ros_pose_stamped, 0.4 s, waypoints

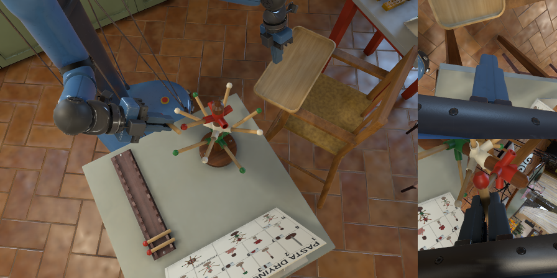R 402 -328 1136, 68 42 -60, 14 73 67, 10. L 626 57 978, 25 -16 -95, 77 -56 30, 0. Base. Camera 620 -616 1859, -13 35 -93, 96 29 -3
right_pose: {position: {x: 0.4023, y: -0.3283, z: 1.1359}, orientation: {x: 0.197, y: 0.873, z: 0.312, w: 0.319}}
right_gripper: {position: 0.0101}
left_pose: {position: {x: 0.6259, y: 0.0570, z: 0.9777}, orientation: {x: 0.880, y: 0.450, z: 0.074, w: 0.132}}
left_gripper: {position: 0.0000}
base: {forward: 0.0000, left: 0.0000, turn_left: 0.000}

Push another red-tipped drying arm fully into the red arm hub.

right_pose: {position: {x: 0.4162, y: -0.2815, z: 1.1463}, orientation: {x: 0.299, y: 0.841, z: 0.384, w: 0.239}}
right_gripper: {position: 0.0074}
left_pose: {position: {x: 0.6258, y: 0.0568, z: 0.9778}, orientation: {x: 0.880, y: 0.450, z: 0.076, w: 0.130}}
